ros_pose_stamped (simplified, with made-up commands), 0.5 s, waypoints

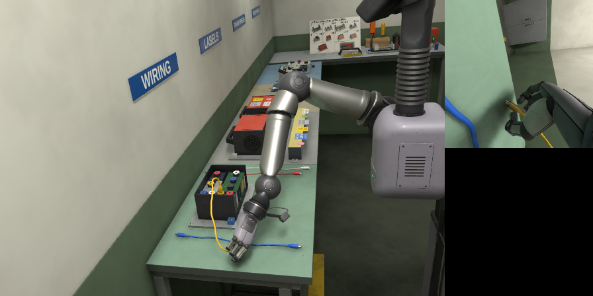R 477 172 866, 55 4 -84, 0 100 5, 10, tips 14 23 91, 15 55 92, 5 36 59, -8 34 53. Base. Camera 236 927 1523, 27 -87 -40, -96 -24 -12
pose: {position: {x: 0.4767, y: 0.1724, z: 0.8656}, orientation: {x: 0.007, y: 0.958, z: 0.024, w: 0.286}}
gripper: {position: 0.0102}
thumb: {thumb_x: 0.0140, thumb_y: 0.0228, thumb_z: 0.0908}
index: {index_x: 0.0148, index_y: 0.0547, index_z: 0.0924}
middle: {middle_x: 0.0054, middle_y: 0.0364, middle_z: 0.0592}
ring: {ring_x: -0.0084, ring_y: 0.0339, ring_z: 0.0529}
base: {forward: 0.0000, left: 0.0000, turn_left: 0.000}

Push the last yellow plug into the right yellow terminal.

pose: {position: {x: 0.4811, y: 0.1722, z: 0.8639}, orientation: {x: 0.007, y: 0.958, z: 0.024, w: 0.286}}
gripper: {position: 0.0100}
thumb: {thumb_x: 0.0141, thumb_y: 0.0228, thumb_z: 0.0907}
index: {index_x: 0.0143, index_y: 0.0559, index_z: 0.0914}
middle: {middle_x: 0.0054, middle_y: 0.0365, middle_z: 0.0620}
ring: {ring_x: -0.0084, ring_y: 0.0339, ring_z: 0.0554}
